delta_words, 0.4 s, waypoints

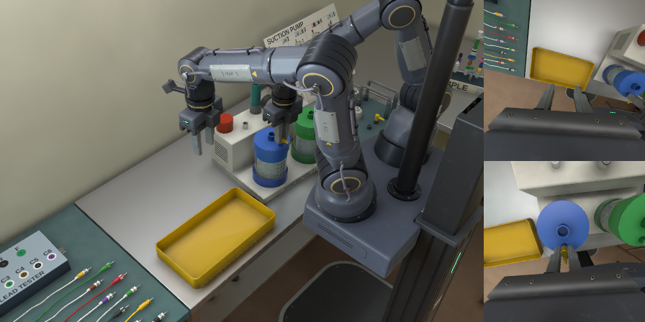R 114 915 1134, 0 100 -1, 77 1 64, 13. L -95 797 956, 1 100 0, 56 0 83, 39. Base. Camera 1121, 0 66 75, 100 0 0

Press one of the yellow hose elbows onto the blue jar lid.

R down 19 away 3 tipaway 0 close 13 L right 1 near 1 B500500500
